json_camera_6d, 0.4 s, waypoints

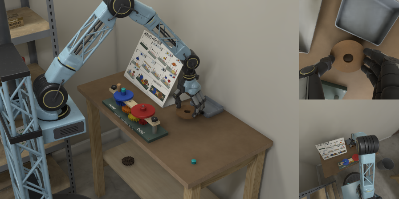R 197 43 2320, 2 85 53, 82 28 -49, 87, tips 0 -55 176, 30 50 178, 0 55 178, -30 50 178. Base. Camera 1321, 0 -85 -53
{"arm": {"position": [0.197, 0.043, 2.320], "rotation": [0.566, -0.445, 0.694, 0.824, 0.283, -0.491], "gripper": 0.087, "thumb": [0.000, -0.055, 0.176], "index": [0.030, 0.050, 0.178], "middle": [0.000, 0.055, 0.178], "ring": [-0.030, 0.050, 0.178]}, "base": [0.000, 0.000, 0.000]}

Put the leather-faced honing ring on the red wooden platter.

{"arm": {"position": [0.157, -0.017, 2.265], "rotation": [0.250, -0.517, 0.819, 0.968, 0.109, -0.226], "gripper": 0.072, "thumb": [0.000, -0.040, 0.175], "index": [0.030, 0.042, 0.177], "middle": [0.000, 0.046, 0.178], "ring": [-0.030, 0.043, 0.177]}, "base": [0.000, 0.000, 0.000]}
